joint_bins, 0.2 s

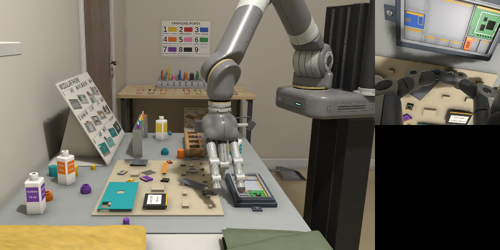R joints -29 42 4 97 -15 46 -60, 549 313 45, 1 3 -100, 13 99 3, 5, tips 0 -16 158, 30 118 162, 0 12 160, -30 118 162. Torso joints 729. Camera 913 1213 407, -29 -93 -23, -96 29 2

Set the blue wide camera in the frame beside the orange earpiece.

109 130 125 125 130 128 156 2 128 128 128 128 128 128 128 128 128 128 128 128 128
